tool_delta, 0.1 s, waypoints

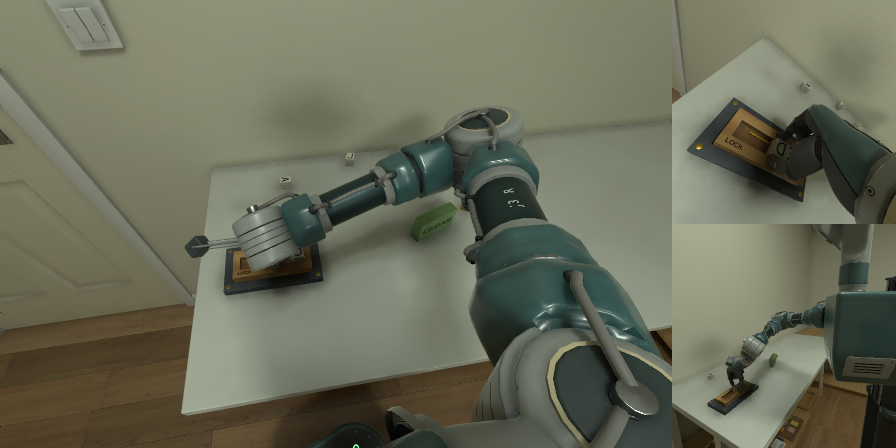R -124 531 342, 1 100 0, -14 0 99, 18, tips 15 22 124, 15 65 126, 6 45 63, -10 42 56, -22 41 51. Base. Head -29 52. Camera 578, 0 79 62, 100 0 0

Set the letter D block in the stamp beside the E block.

R500500500500500500513t500491500i500515499m500500504r500498504l500499503 B500500500 E503501
